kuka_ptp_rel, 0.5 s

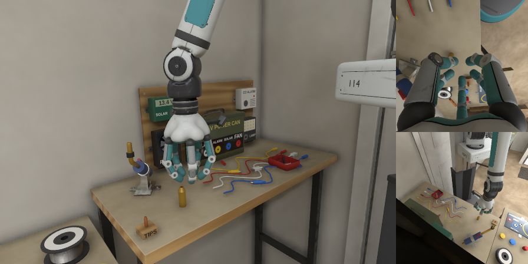R joints 24 38 117 0 25 -79, 474 -185 962, -1 0 -100, 57 82 0, 35, tips 0 -25 146, 24 -8 147, 15 21 147, -15 21 147, -24 -8 146. Torso joints 844. Camera 529 363 1194, -14 -96 -23, -99 15 -4

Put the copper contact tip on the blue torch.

PTP_REL {A1 -9.02, A2 5.39, A3 -12.08, A4 -0.14, A5 6.78, A6 6.66}
GRIP(35.1)
